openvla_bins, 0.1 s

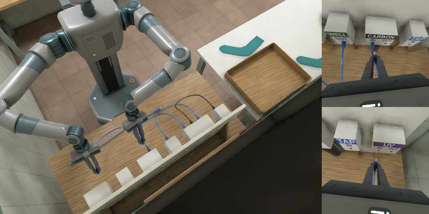R -335 327 1123, 20 78 60, -88 41 -24, 14. L -107 185 1191, 18 79 58, -74 50 -45, 14. Base. Camera 1396, 3 -39 -92

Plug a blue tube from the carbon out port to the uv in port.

127 133 129 129 126 124 0 123 135 128 127 129 131 0 128 128 128
